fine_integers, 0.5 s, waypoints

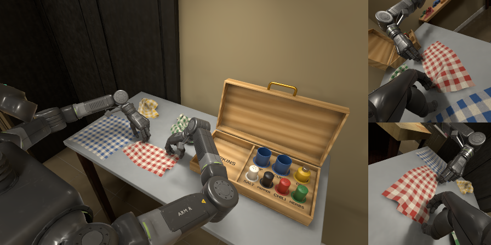R 540 -41 15, 0 0 -100, 0 100 0, 36, tips 15 23 124, 23 77 125, 6 70 125, -10 41 66, -21 39 59. L 539 173 16, 0 -1 -100, 0 100 -1, 35, tips 15 -23 124, 24 -75 126, 6 -72 125, -10 -41 66, -21 -39 59. Base. Camera 0 -440 724, 66 43 -62, 54 -84 -1
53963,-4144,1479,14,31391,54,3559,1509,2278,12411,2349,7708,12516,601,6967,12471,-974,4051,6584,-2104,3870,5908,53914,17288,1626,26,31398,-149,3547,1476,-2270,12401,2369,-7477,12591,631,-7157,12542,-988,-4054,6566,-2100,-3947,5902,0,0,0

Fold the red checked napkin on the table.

53980,-4370,1259,17,31413,-10,1938,1554,3151,12312,2336,6905,12490,603,6541,12315,-969,4047,6060,-2060,3902,5415,53879,17685,1203,3,31412,21,3335,1489,-2258,12403,2384,-6983,12555,629,-7156,12537,-992,-4002,6598,-2135,-3966,5852,7,-1,-1
